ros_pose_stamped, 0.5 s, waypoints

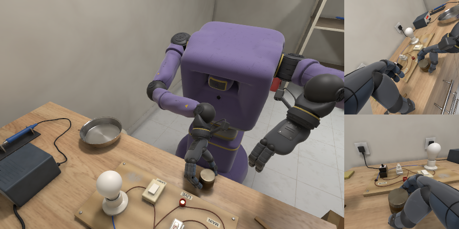R 692 104 828, 31 61 -73, 89 -45 0, 54, tips 17 5 105, 26 75 107, 7 75 107. L 645 228 947, 0 -1 -100, -91 42 0, 55, tips 17 -5 106, 26 -75 107, 7 -75 107. Camera 1034 158 1329, -70 -35 -62, -47 88 3
right_pose: {position: {x: 0.6915, y: 0.1039, z: 0.8285}, orientation: {x: -0.791, y: -0.488, z: -0.315, w: 0.193}}
right_gripper: {position: 0.0542}
right_thumb: {thumb_x: 0.0169, thumb_y: 0.0053, thumb_z: 0.1053}
right_index: {index_x: 0.0263, index_y: 0.0751, index_z: 0.1067}
right_middle: {middle_x: 0.0072, middle_y: 0.0751, middle_z: 0.1067}
left_pose: {position: {x: 0.6455, y: 0.2285, z: 0.9468}, orientation: {x: 0.540, y: -0.841, z: 0.003, w: 0.004}}
left_gripper: {position: 0.0547}
left_thumb: {thumb_x: 0.0168, thumb_y: -0.0051, thumb_z: 0.1056}
left_index: {index_x: 0.0263, index_y: -0.0754, index_z: 0.1066}
left_middle: {middle_x: 0.0072, middle_y: -0.0754, middle_z: 0.1066}

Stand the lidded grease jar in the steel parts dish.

right_pose: {position: {x: 0.6917, y: 0.1037, z: 0.8284}, orientation: {x: -0.790, y: -0.487, z: -0.317, w: 0.194}}
right_gripper: {position: 0.0521}
right_thumb: {thumb_x: 0.0169, thumb_y: 0.0088, thumb_z: 0.1052}
right_index: {index_x: 0.0263, index_y: 0.0720, index_z: 0.1066}
right_middle: {middle_x: 0.0072, middle_y: 0.0721, middle_z: 0.1066}
left_pose: {position: {x: 0.6465, y: 0.2266, z: 0.9468}, orientation: {x: 0.540, y: -0.842, z: 0.003, w: 0.004}}
left_gripper: {position: 0.0551}
left_thumb: {thumb_x: 0.0171, thumb_y: -0.0049, thumb_z: 0.1057}
left_index: {index_x: 0.0263, index_y: -0.0752, index_z: 0.1065}
left_middle: {middle_x: 0.0072, middle_y: -0.0752, middle_z: 0.1065}
